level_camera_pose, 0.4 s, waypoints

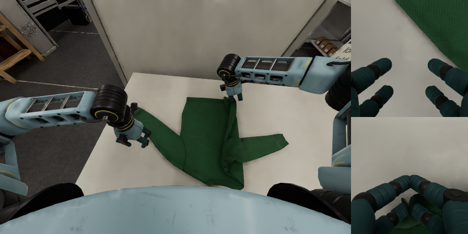R 313 455 410, 52 85 8, -8 15 -99, 0, tips 19 -4 131, 19 5 132, -19 8 129, -19 -8 129. L -149 431 168, 0 100 0, 99 0 -10, 39, tips 18 28 131, 19 -28 131, -19 -28 131, -19 28 131. Base. Head 0 57. Camera 527, 0 84 54, 100 0 0
R578614352552585508492515401000t500500500i500500500m500500500r500500500 L463608292500600500599500490039t500500500i500500500m500500500r500500500 B500500500 E500500

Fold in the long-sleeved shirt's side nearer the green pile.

R582614352571570502492511401000t500524484i500463472m500469479r500531479 L463608292500600500599500490040
